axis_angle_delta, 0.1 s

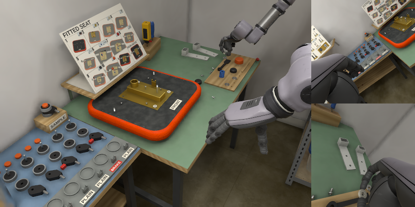R 73 -587 91, 2 -3 -100, 3 -100 3, 7, tips 16 29 108, 22 58 110, 5 44 72, -11 40 64, -27 38 58. L 475 325 399, 6 7 -100, -74 67 0, 96, tips 15 12 123, 26 -105 124, 5 -106 125, -16 -106 122, -40 -102 103. Base. Camera 755 751 893, -16 -77 -62, -97 22 -3

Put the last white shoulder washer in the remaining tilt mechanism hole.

right position: 0.0 0.0 0.0; gripper: 0.6; thumb: 0.0 0.1 -0.1; index: 0.0 -0.1 0.0; middle: 0.0 0.0 0.0; ring: 0.0 0.0 0.0; little: 0.0 0.0 0.0
left position: 0.0 0.0 0.0; thumb: 0.0 0.0 0.0; index: 0.0 0.0 0.0; middle: 0.0 0.0 0.0; little: 0.0 0.0 0.0
base: 1.1 -1.2 1.5
